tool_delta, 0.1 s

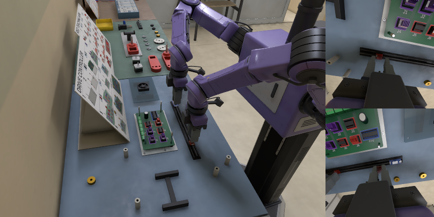R 74 612 797, 0 100 -1, -21 1 98, 13. L 129 642 620, 0 100 0, -23 0 97, 27. Base. Camera 696, 2 64 77, 100 -3 0

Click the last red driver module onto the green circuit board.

R560473477500500500487 L500500500500500500500 B500500500
